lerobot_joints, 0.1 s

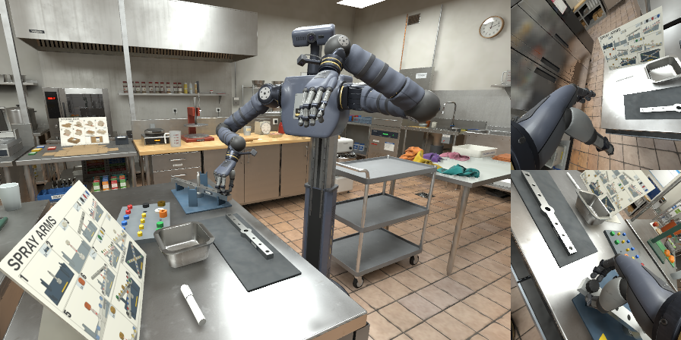R joints 14 56 -48 127 14 -69 60, 416 -222 985, 0 -1 -100, 100 5 0, 32, tips 15 23 124, 24 70 125, 6 70 125, -10 42 60, -22 40 53. L joints 80 49 -52 108 62 -97 47, 562 236 1328, 0 0 -100, -100 0 0, 96, tips 15 12 123, 21 -106 124, 4 -106 125, -13 -107 122, -28 -104 102. Torso joints 891. Base. Camera 1281 565 1392, -78 -57 -26, -59 81 1
{"right_j1.pos": 13.8, "right_j2.pos": 55.6, "right_j3.pos": -48.4, "right_j4.pos": 127.0, "right_j5.pos": 13.7, "right_j6.pos": -68.7, "right_j7.pos": 59.9, "right_grip.pos": 34, "right_thumb_x.pos": 15.2, "right_thumb_y.pos": 22.8, "right_thumb_z.pos": 124.4, "right_index_x.pos": 24.0, "right_index_y.pos": 69.7, "right_index_z.pos": 125.1, "right_middle_x.pos": 6.1, "right_middle_y.pos": 70.2, "right_middle_z.pos": 124.7, "right_ring_x.pos": -10.1, "right_ring_y.pos": 42.5, "right_ring_z.pos": 59.5, "right_little_x.pos": -21.6, "right_little_y.pos": 39.6, "right_little_z.pos": 53.5, "left_j1.pos": 79.9, "left_j2.pos": 49.1, "left_j3.pos": -52.2, "left_j4.pos": 107.6, "left_j5.pos": 62.2, "left_j6.pos": -97.2, "left_j7.pos": 46.7, "left_grip.pos": 100, "left_thumb_x.pos": 15.1, "left_thumb_y.pos": 12.0, "left_thumb_z.pos": 123.1, "left_index_x.pos": 21.1, "left_index_y.pos": -105.7, "left_index_z.pos": 124.2, "left_middle_x.pos": 4.0, "left_middle_y.pos": -106.2, "left_middle_z.pos": 125.3, "left_ring_x.pos": -12.5, "left_ring_y.pos": -106.9, "left_ring_z.pos": 121.5, "left_little_x.pos": -28.1, "left_little_y.pos": -104.4, "left_little_z.pos": 102.2, "t1.pos": 890.9, "forward.pos": 0.0, "left.pos": 0.0, "turn_left.pos": 0.0}

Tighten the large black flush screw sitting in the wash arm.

{"right_j1.pos": 18.9, "right_j2.pos": 63.5, "right_j3.pos": -52.4, "right_j4.pos": 123.7, "right_j5.pos": 29.9, "right_j6.pos": -49.4, "right_j7.pos": 37.0, "right_grip.pos": 34, "right_thumb_x.pos": 15.3, "right_thumb_y.pos": 23.3, "right_thumb_z.pos": 124.4, "right_index_x.pos": 24.0, "right_index_y.pos": 69.5, "right_index_z.pos": 125.1, "right_middle_x.pos": 6.1, "right_middle_y.pos": 71.0, "right_middle_z.pos": 125.5, "right_ring_x.pos": -10.1, "right_ring_y.pos": 39.5, "right_ring_z.pos": 63.5, "right_little_x.pos": -21.6, "right_little_y.pos": 40.6, "right_little_z.pos": 57.5, "left_j1.pos": 79.9, "left_j2.pos": 49.1, "left_j3.pos": -52.2, "left_j4.pos": 107.5, "left_j5.pos": 62.2, "left_j6.pos": -97.2, "left_j7.pos": 46.7, "left_grip.pos": 100, "left_thumb_x.pos": 15.1, "left_thumb_y.pos": 12.0, "left_thumb_z.pos": 123.1, "left_index_x.pos": 21.1, "left_index_y.pos": -105.7, "left_index_z.pos": 124.2, "left_middle_x.pos": 4.0, "left_middle_y.pos": -106.2, "left_middle_z.pos": 125.3, "left_ring_x.pos": -12.5, "left_ring_y.pos": -106.9, "left_ring_z.pos": 121.5, "left_little_x.pos": -28.1, "left_little_y.pos": -104.4, "left_little_z.pos": 102.2, "t1.pos": 890.9, "forward.pos": 0.0, "left.pos": 0.0, "turn_left.pos": 0.0}
